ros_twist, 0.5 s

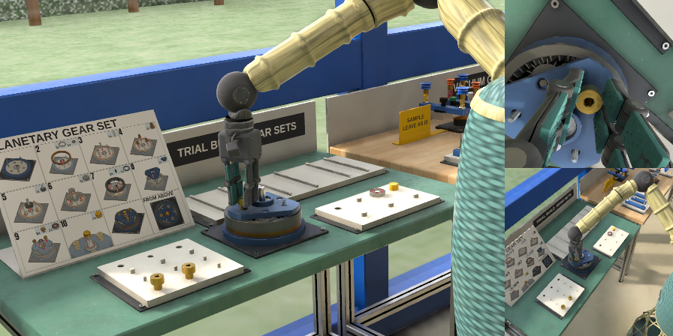R 744 -112 105, 0 0 -100, 99 16 0, 23. Camera -224 1076 615, 59 -75 -28, -79 -61 -6

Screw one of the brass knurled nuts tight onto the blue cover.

twist: {linear: {x: 0.000, y: 0.000, z: 0.001}, angular: {x: 0.00, y: 0.00, z: -0.80}}
gripper: {position: 0.013}
